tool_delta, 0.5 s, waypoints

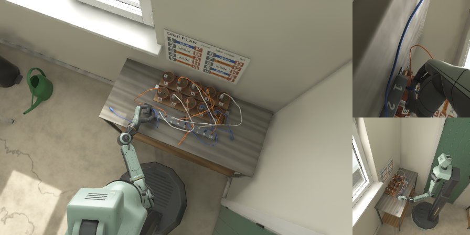R -138 1468 415, 89 32 33, -35 -2 94, 0, tips 21 45 128, 24 70 131, 8 55 75, -14 52 67. Base. Camera 1519, 0 97 24, 100 0 0

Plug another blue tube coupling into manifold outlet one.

R510498505500500499500t505523486i505477485m500499501r500499500 B500500500
